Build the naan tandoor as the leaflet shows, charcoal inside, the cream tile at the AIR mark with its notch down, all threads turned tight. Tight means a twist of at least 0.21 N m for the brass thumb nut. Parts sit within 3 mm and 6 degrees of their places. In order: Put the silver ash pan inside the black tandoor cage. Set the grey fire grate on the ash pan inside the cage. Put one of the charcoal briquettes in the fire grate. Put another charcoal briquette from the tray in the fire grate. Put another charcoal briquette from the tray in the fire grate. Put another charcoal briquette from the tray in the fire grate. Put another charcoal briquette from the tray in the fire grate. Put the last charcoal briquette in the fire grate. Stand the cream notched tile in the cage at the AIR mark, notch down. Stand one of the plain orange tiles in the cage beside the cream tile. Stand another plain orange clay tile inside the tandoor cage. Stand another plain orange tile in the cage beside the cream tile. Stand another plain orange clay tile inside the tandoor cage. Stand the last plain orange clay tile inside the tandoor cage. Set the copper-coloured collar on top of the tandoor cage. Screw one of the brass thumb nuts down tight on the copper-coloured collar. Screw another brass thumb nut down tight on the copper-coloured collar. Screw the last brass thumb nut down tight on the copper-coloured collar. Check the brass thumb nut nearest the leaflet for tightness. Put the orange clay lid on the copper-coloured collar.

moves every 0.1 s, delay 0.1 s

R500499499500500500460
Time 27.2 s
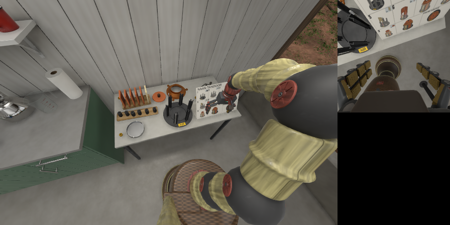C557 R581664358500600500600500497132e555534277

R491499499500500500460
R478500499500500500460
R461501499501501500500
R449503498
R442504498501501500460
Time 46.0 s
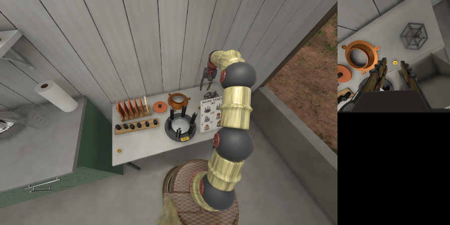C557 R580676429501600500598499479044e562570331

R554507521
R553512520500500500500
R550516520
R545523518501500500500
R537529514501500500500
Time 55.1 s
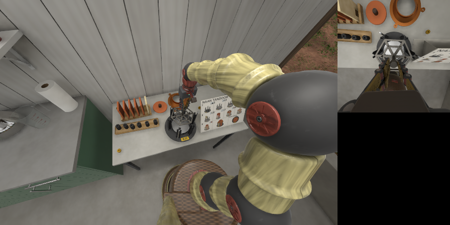C557 R524652360499600499595501532025e541532270

R501509499500498499500
R501509499
R500502499500500500500
hold
hold
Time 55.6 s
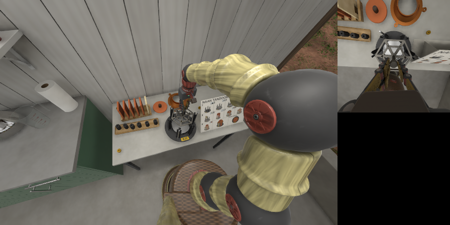C557 R524655360500600499594500534025e541533272

hold
hold
R501508499500499500500
R501519499
R501531498
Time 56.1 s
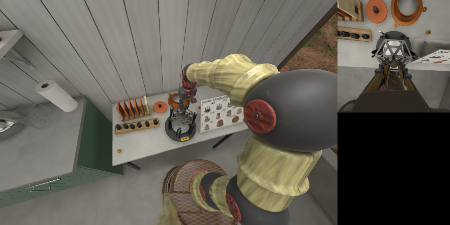C557 R524657360500600499594500535025e541533274

R501536499
R501540498
R501540498
R501539499
R501538498
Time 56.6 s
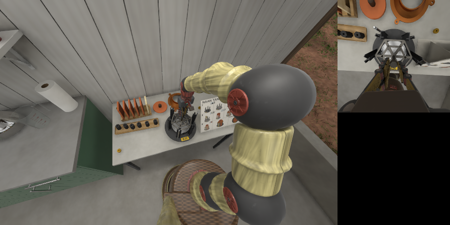C557 R524677360500600499594500535025e539539285

R501531498
R500522499
R501510499
R501502499
hold
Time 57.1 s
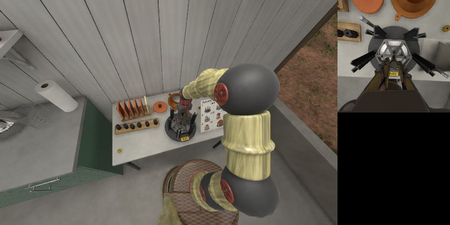C557 R524690360500600499594500535025e537543291

hold
hold
hold
R501499500
R501501500
R501503499
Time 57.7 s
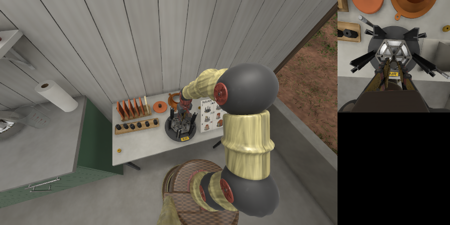C557 R524691360500600499594500535025e537544292

R501502499
hold
R501498499
hold
hold
R501499499500500500517
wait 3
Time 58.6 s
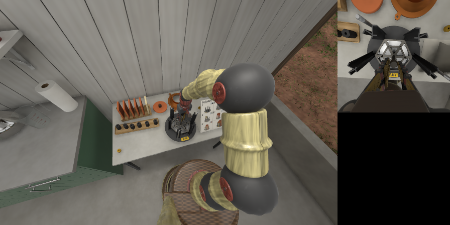C557 R524692361500600499594500535025e537544293

hold
hold
hold
hold
hold
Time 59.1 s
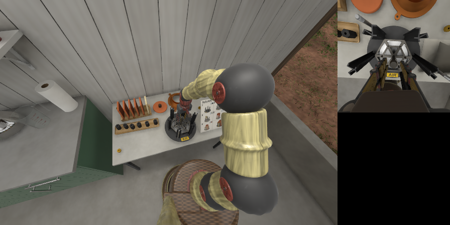C557 R524692360500600499594500535042e537544293

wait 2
R501488499
R499476499500500500503
R494462500
R486457501500499500500
R471464504
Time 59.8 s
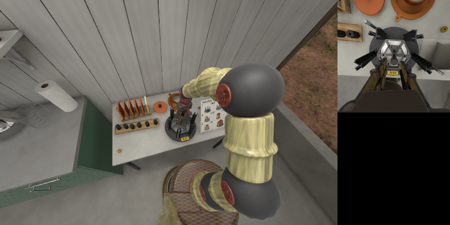C557 R522682360500600499594500535042e537540286

R457477507500498500500
R449492507500498500500
R447500508500497501500
R447507507
R448511507500498501500
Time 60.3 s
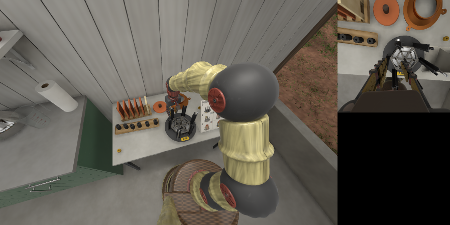C557 R500675364501600499592500539045e529541289

R450516506501498501500
R452522506501497501500
R457529505
R462536505500498501500
R473542503501498501500
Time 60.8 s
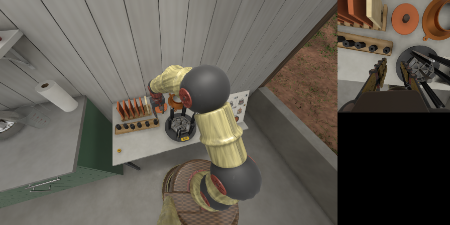C557 R476686368501600500591499542045e515551300

R482544502501498501500
R493538500
R498528500
R501515499
hold
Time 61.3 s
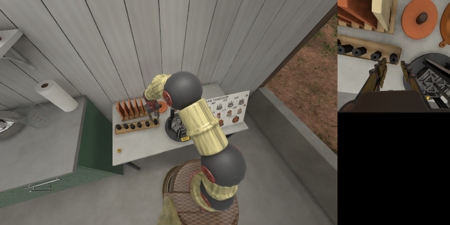C557 R469705369501600500590499544045e508560307

R501498499501499501500
hold
hold
hold
R501510499
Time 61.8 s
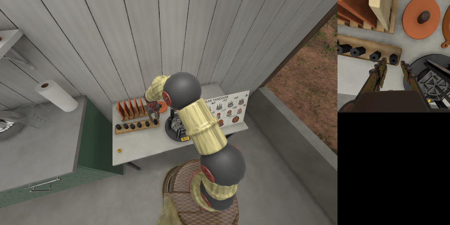C557 R469705369500600500590500545045e508560307

R501521499499499500500
R501528499
R500524500
R501514498
hold
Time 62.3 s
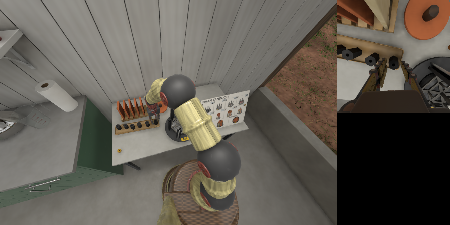C557 R469716368500600499589500545045e506567311

R501497499
R501498499500500501482
hold
hold
R501498499
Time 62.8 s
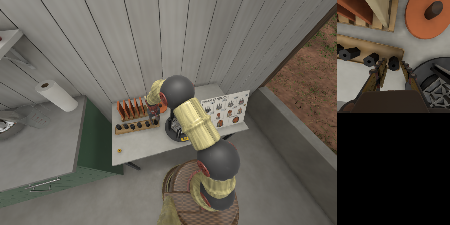C557 R469716369499600499589501545044e506567312

hold
hold
hold
hold
R501498499500500500494
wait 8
R501497499
hold
